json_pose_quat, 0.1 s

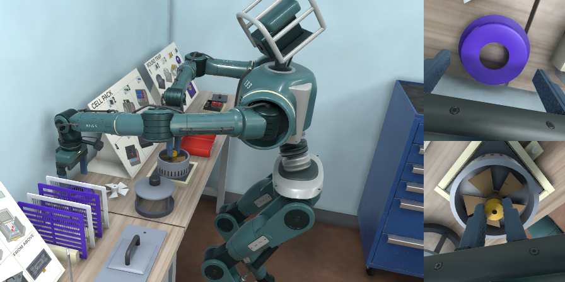R 354 97 91, -1 0 -100, -54 -84 0, 22. L 610 331 65, -1 0 -100, 0 100 0, 110. Base. Camera 13 1313 807, 15 -87 -47, -98 -20 7
{"right": {"position": [0.354, 0.097, 0.091], "rotation": [0.000, 0.960, -0.280, -0.003], "gripper": 0.022}, "left": {"position": [0.610, 0.331, 0.065], "rotation": [0.004, -0.002, -1.000, 0.000], "gripper": 0.110}, "base": [0.000, 0.000, 0.000]}

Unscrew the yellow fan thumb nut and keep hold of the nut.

{"right": {"rotation": [-0.002, 0.999, -0.040, -0.006], "gripper": 0.000}}
